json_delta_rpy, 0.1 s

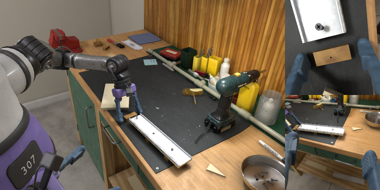R 389 -47 1097, 37 88 -30, 83 -46 -31, 100. L 312 414 884, 27 -21 -94, -63 -78 -1, 78. Camera 571 -353 1513, -22 81 -55, 97 26 0

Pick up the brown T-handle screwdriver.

{"left": {"position": {"x": 2.3, "y": -1.4, "z": 9.7}}}
